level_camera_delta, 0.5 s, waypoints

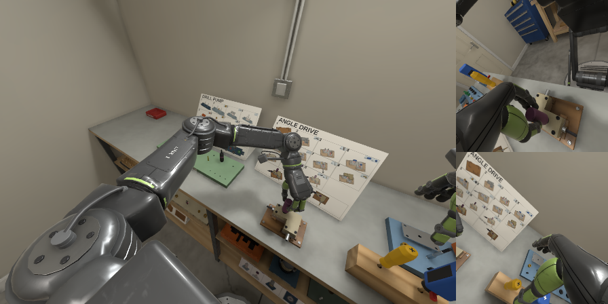R 408 291 156, 0 100 0, 58 0 81, 96, tips 15 -12 123, 21 106 124, 4 106 125, -13 107 122, -28 104 102. L 217 495 300, 0 100 -1, -30 1 95, 20, tips 16 -27 124, 24 -62 125, 6 -62 125, -10 -41 58, -21 -41 53. Base. Head 36 40. Camera 605, 0 64 77, 100 0 0

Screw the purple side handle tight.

R500501500500500500500t500500500 L500501502501608500485t499490497i499507498m500506497r499499498l500500499 B500500500 E501500
